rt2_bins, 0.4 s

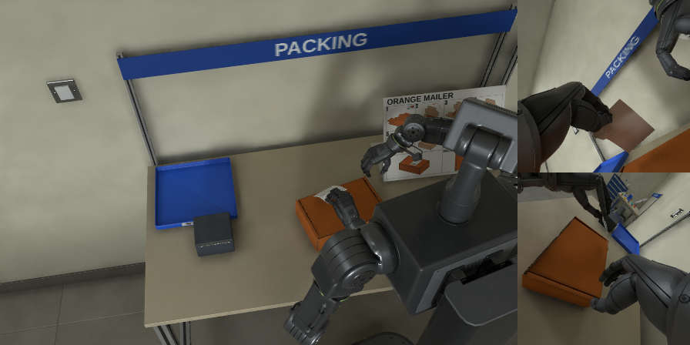R 476 -134 145, 0 0 -100, 26 97 0, 31, tips 13 18 104, 18 61 105, 4 61 105, -10 62 102, -23 63 92. L 428 38 175, 90 8 -42, -42 -4 -91, 0, tips 14 -36 103, 18 -43 106, 4 -43 105, -10 -38 101, -23 -39 92. Base. Camera -333 519 1327, 62 -20 -76, -36 -93 -5

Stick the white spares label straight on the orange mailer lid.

0 128 127 128 128 128 128 158 128 128 128 128 128 128 128 128 128 128 128 128 128 128 128 126 93 107 128 128 128 255 128 128 128 128 128 128 128 128 128 128 128 128 128 128 128 128 128 128
